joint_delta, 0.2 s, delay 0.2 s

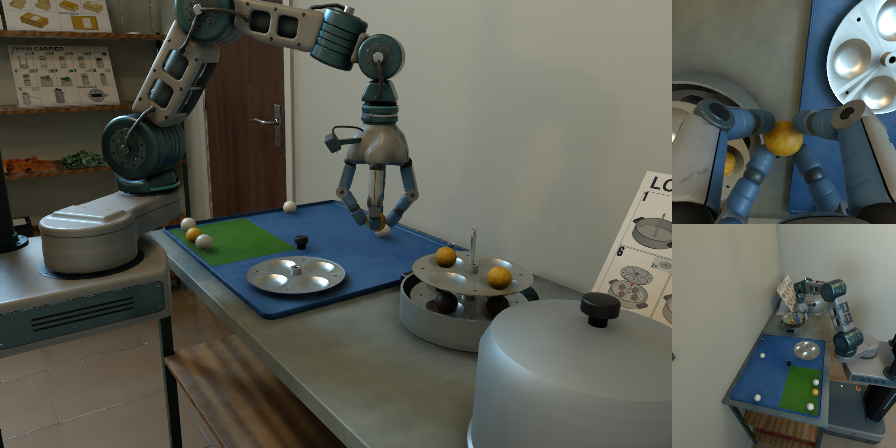R joints -40 85 25 86 0 70 -94, 484 -196 982, -1 1 -100, 66 75 0, 31, tips 0 -25 157, 24 0 157, 0 25 157, -25 0 157. Torso joints 580. Base. Camera -79 -905 1243, 54 79 -29, 83 -56 1

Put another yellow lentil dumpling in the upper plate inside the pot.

R674375570330498594453485t500503499i496499498m500496498r504500498 B500500500
